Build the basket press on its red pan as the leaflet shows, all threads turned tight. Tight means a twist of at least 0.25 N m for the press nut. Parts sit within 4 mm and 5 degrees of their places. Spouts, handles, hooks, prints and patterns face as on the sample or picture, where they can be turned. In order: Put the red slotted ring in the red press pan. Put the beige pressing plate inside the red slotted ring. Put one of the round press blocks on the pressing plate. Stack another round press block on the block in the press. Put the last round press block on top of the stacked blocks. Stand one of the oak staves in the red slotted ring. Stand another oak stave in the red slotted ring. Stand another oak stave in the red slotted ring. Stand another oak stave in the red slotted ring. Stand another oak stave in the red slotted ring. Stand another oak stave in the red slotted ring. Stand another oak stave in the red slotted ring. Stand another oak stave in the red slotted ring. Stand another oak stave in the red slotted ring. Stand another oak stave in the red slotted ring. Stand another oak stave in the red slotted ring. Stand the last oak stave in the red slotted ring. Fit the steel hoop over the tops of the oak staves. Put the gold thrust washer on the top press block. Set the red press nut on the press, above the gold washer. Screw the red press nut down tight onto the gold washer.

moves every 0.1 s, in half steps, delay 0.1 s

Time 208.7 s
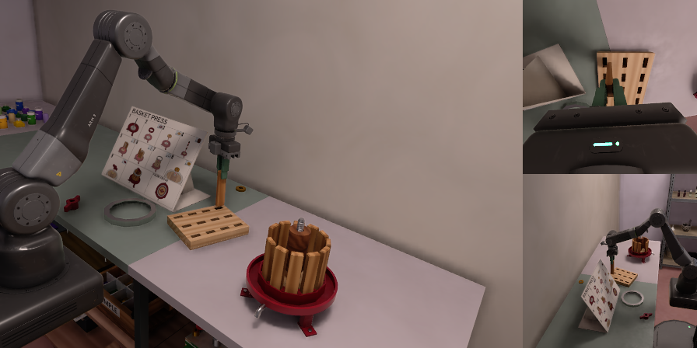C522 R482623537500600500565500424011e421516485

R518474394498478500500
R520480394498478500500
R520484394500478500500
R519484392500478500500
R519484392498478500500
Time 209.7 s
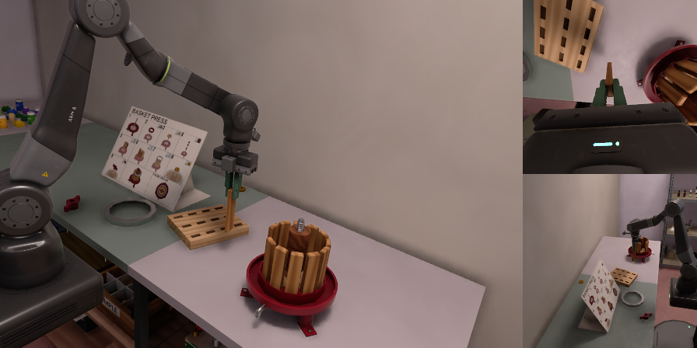C522 R493612479500600500591500458011e419504456

R524486394498478500500
R530488397500478500500
R541490406500478500500
R551494416500480500500
R555500435498482498500
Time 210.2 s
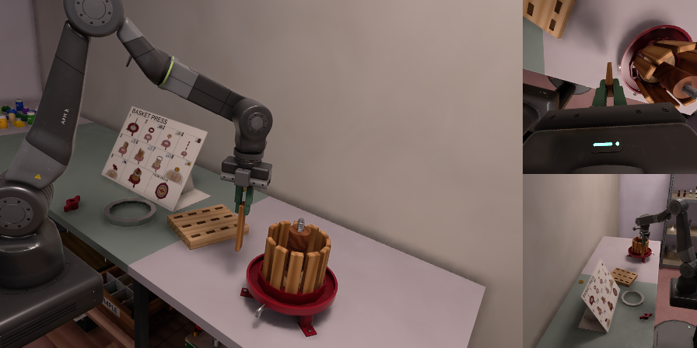C522 R502609453499600500597501477011e422503446

R553502456498486498500
R544504474498492500500
R539504485500496500500
R531504491
R522502494500498498500
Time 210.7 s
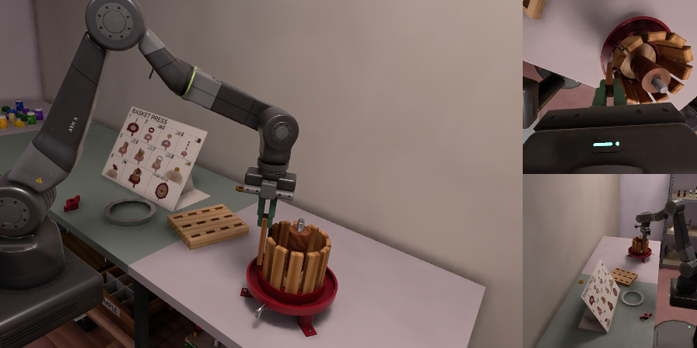C522 R515610443499600500599501486011e433508444

hold
R500498500
hold
hold
R496504502
R496510502502502500500
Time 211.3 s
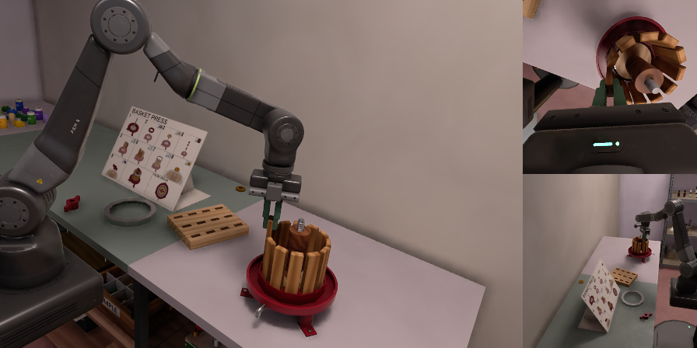C522 R517611443500600500599500487011e435509444

R496516502
R498518500
R498520500
R498522500
R498522500500500500500
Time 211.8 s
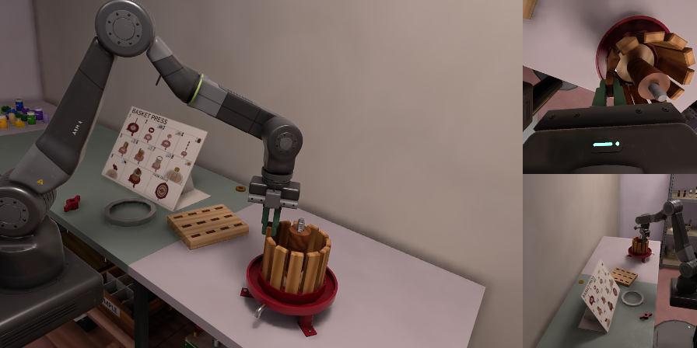C522 R517616443500600500599500486011e437510444

R498520500
R496516500
R496512500
R498506500
hold
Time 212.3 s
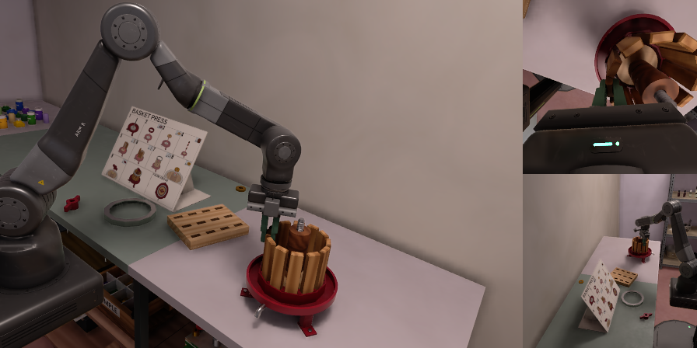C522 R517620443500600500599500486011e439512444

hold
R498498500
hold
hold
hold
R498498500500500500523
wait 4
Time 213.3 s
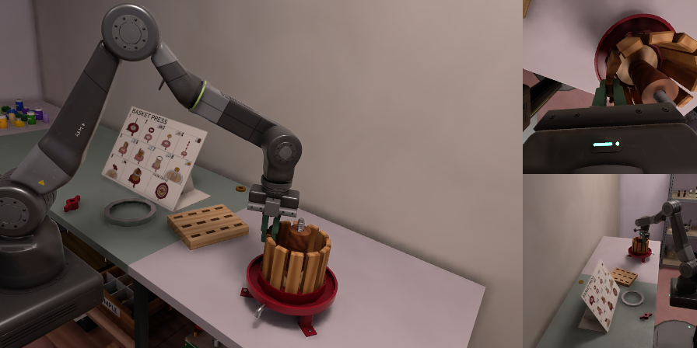C522 R517620443499600500599501486014e439512444

hold
R496496500
R496486500
R496474500
R496460500
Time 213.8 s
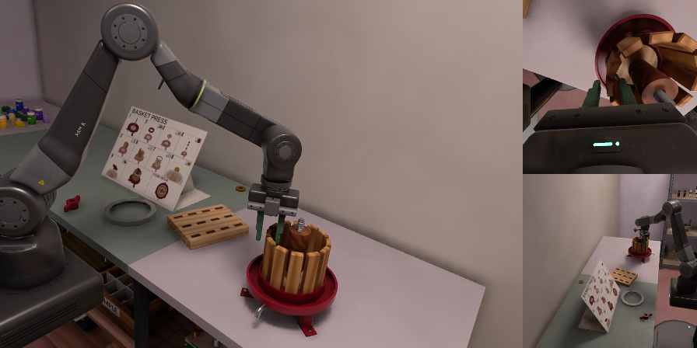C522 R517619443499600500599501486034e439511444

R491452507
R476454520
R457468538
R436490555
R425508568
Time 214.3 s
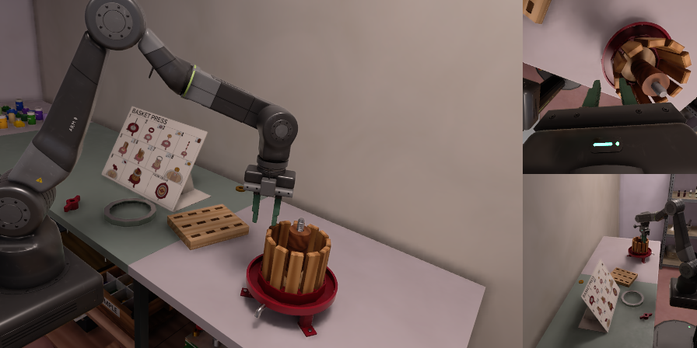C522 R513609447500600500599500486034e431507445

R422522572500502500500
R422530572
R421534570
R421536570
R421538570
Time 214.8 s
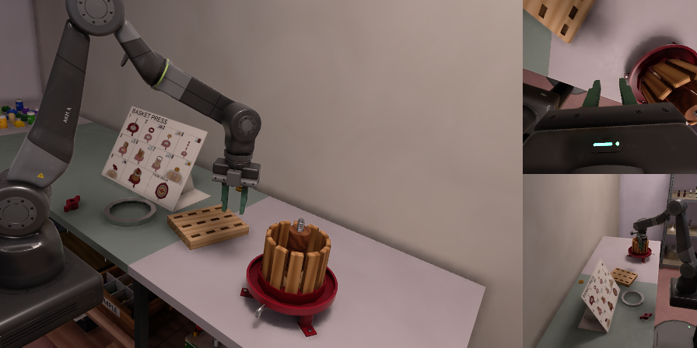C522 R493615466500600500599500485034e419503450

R421536570502502500500
R423536570
R423536570
R423538570
R423538570500502500500
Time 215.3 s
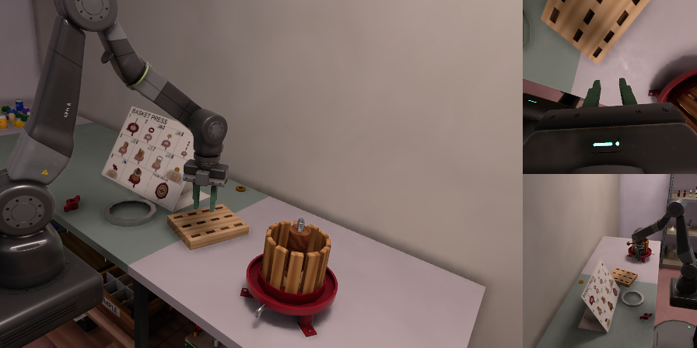C522 R472625485500600500599500484034e412502458

R423538570
R423536570
R423536568
R423536568
R423538570502502502500
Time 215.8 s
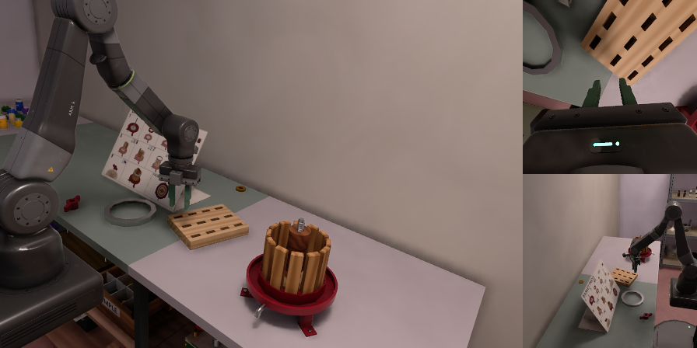C522 R454635502500600500599500483034e407504469

R425538570
R427536568
R435536559
R446534548
R461530535
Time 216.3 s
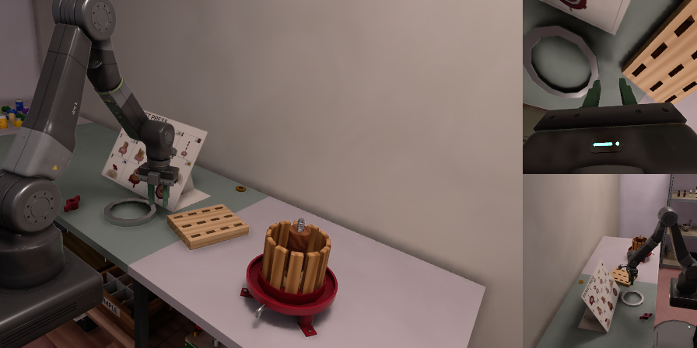C522 R433646522500600500598500483034e401509484

R478522522
R489514509
R496506502
R500500498500500500500
hold
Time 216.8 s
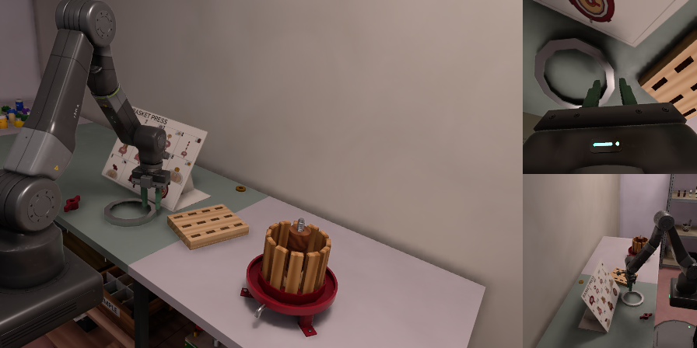C522 R427651527500600500598500483034e399512490

hold
hold
hold
R502500498
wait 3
R500508496
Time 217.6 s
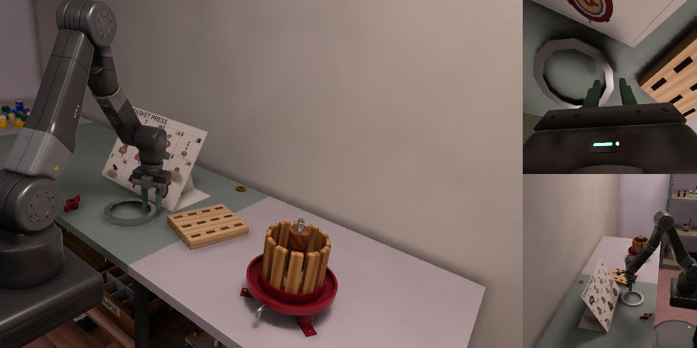C522 R427651527500600500598500483034e399512490

R498518496
R498526496
R498526498
R500522498
R500516498
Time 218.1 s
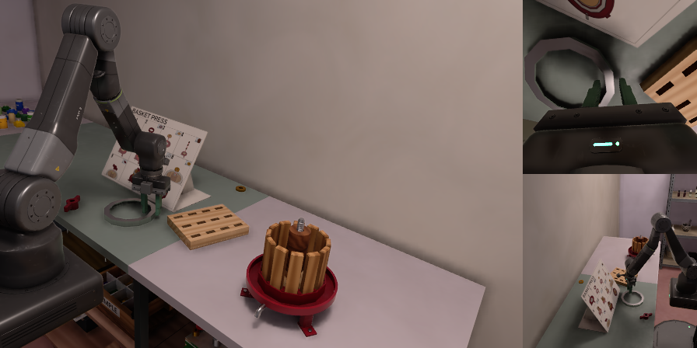C522 R427657527500600500598500483034e400515494

R500508498
hold
hold
R500498498500500500466
hold
hold
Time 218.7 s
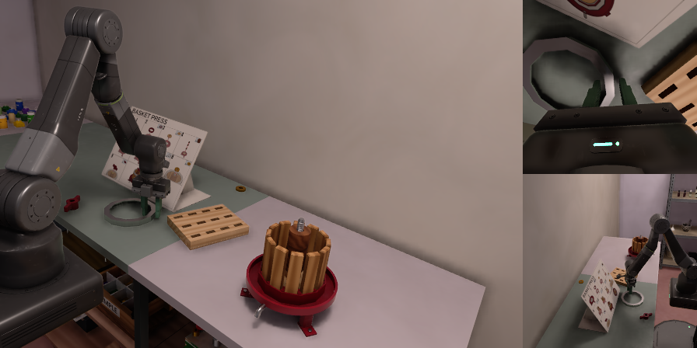C522 R427659527500600500598500483034e401517496

hold
hold
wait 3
R500486498
R502470496
R509446491
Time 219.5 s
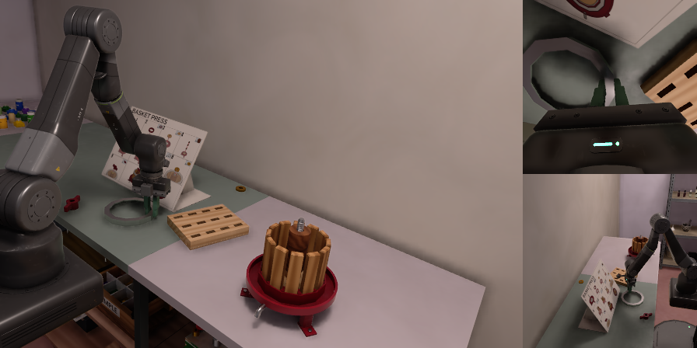C522 R427657527500600500598500483015e401516495

R521424482
R540416471
R555420460
R568432450
R574440446
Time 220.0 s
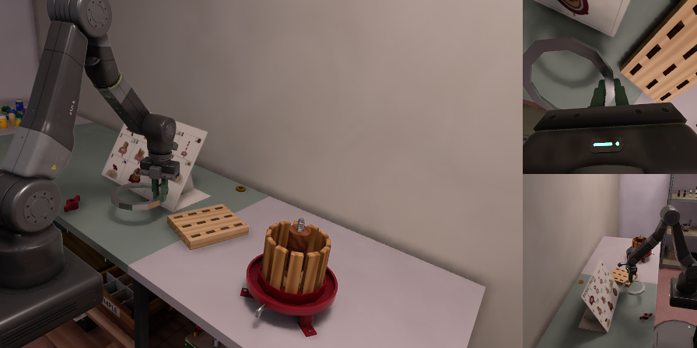C522 R437638520500600500599500483015e400507479

R578446442
R580452441
R584458441500500500500
R583460439500498500500
R583460439
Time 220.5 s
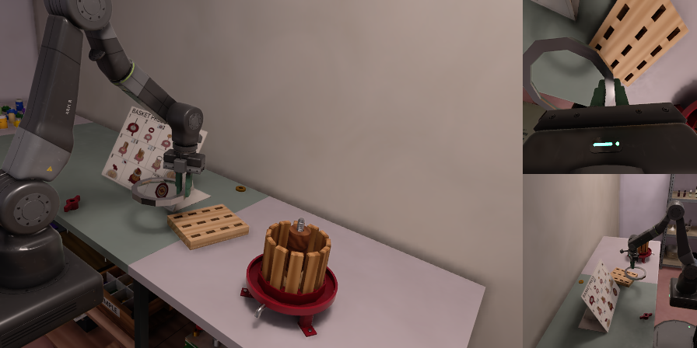C522 R458626505500600500599500483015e405502465

R583462439
R583464439
R583464439
R583462439500500502500
R583462439
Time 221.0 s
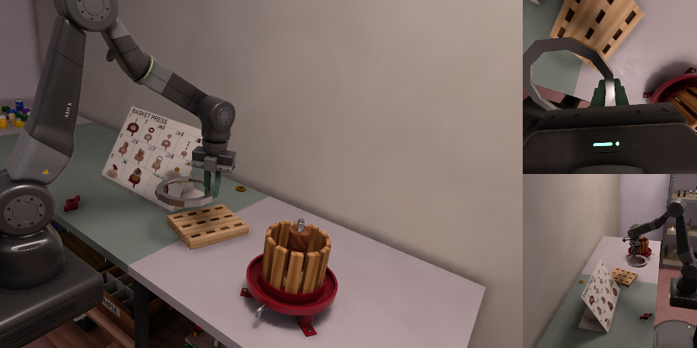C522 R481616489500600500599500484015e412502458

R583462439
R583462439
R584462441500498500500
R582462441
R581462439
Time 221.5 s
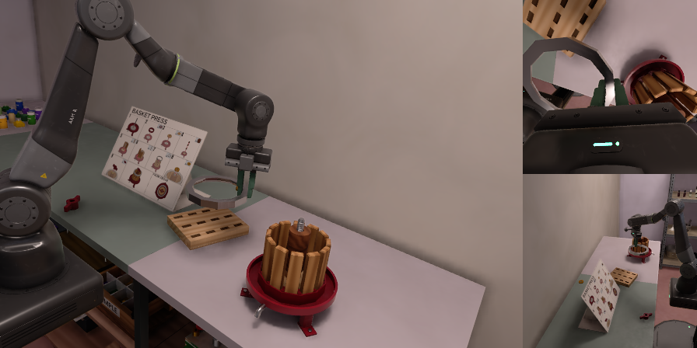C522 R503606473499600501599501485015e423505453

R581462439
R581462439
R580464441
R581466439
R583470439500498500500
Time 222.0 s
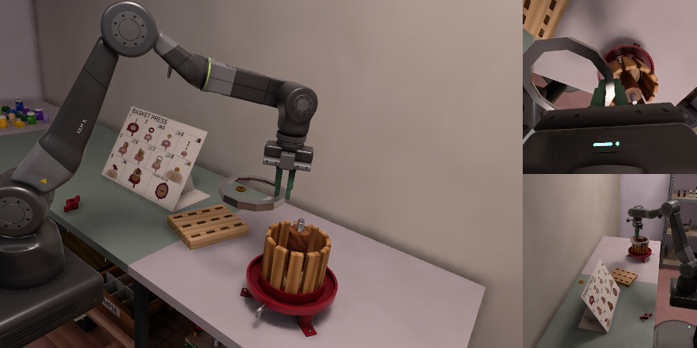C522 R526597457499600501599501485015e436511449

R583480437
R581494439
R576516444
R562536453
R540550469
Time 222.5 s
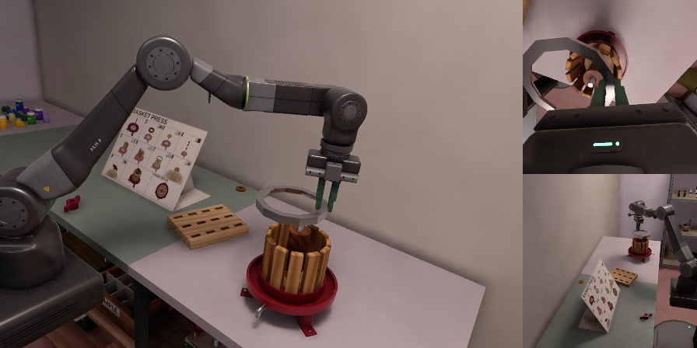C522 R546596443499600501599501486015e455524444

R521550484
R506538496
R498524498
R496510498
hold
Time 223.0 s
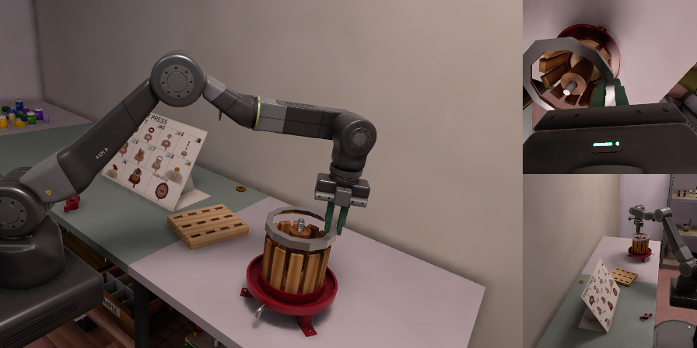C522 R553608438499600501599501486015e462531443

hold
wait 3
R492494503
R492494503500500502500
hold
hold
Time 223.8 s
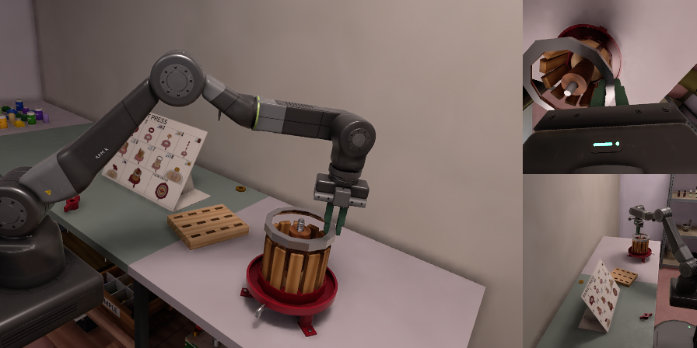C522 R552608438499600501599501486015e462530443

R498504500500498500500
R496512500498496500500
R496518500
R496518500
R496516500
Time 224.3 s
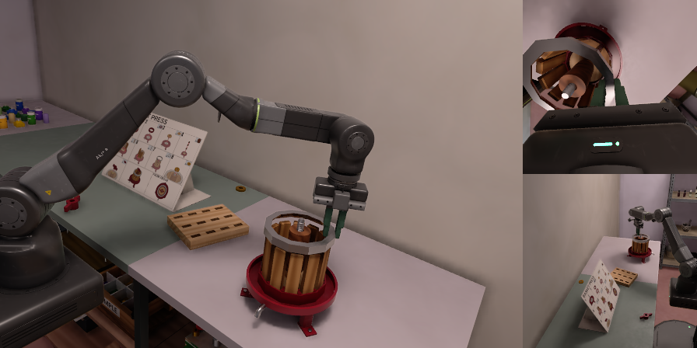C522 R552611438499600499599500488015e462531443

R496512500
R496506500
hold
hold
hold
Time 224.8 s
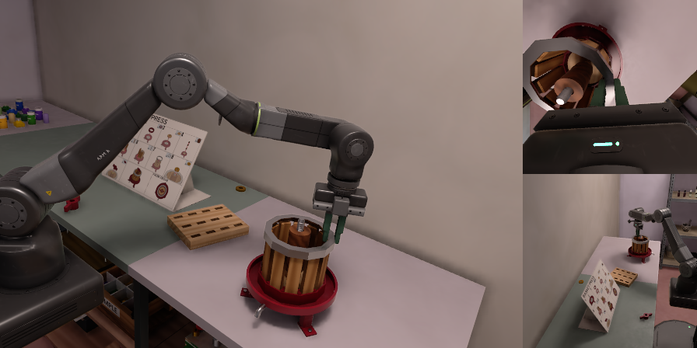C522 R553614438499600500599501488015e463532444

R498496500
hold
hold
R496496498
hold
